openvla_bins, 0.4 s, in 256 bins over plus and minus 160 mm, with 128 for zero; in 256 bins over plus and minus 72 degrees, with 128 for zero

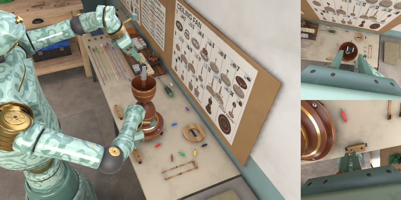R -68 207 1253, 1 71 70, 37 65 -66, 10. L -60 -191 1076, 48 52 71, 31 66 -69, 45. Base. Camera 1103, -1 -72 -70

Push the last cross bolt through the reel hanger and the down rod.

128 119 119 128 128 128 0 128 108 109 128 128 128 105 128 128 128
